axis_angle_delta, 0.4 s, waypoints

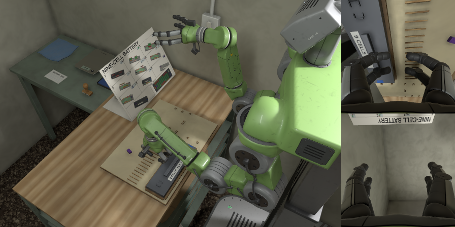R 613 -182 458, 98 0 -18, 0 100 0, 126, tips 18 -74 147, 18 74 147, -18 74 147, -18 -74 147. L 464 137 68, -4 -11 -99, 99 -10 -3, 30, tips 18 23 130, 18 -23 131, -18 -23 130, -18 23 131. Base. Camera 51 703 1120, 35 -57 -75, -85 -52 0

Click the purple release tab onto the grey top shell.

right position: 0.0 0.0 0.0
left position: 13.7 0.7 -0.9; rotation: -0.72 0.07 -0.69 18.8; gripper: 3.0; thumb: 0.0 0.0 0.0; index: 0.0 0.0 0.0; middle: 0.0 0.0 0.0; ring: 0.0 0.0 0.0
base: 0.0 0.0 0.0
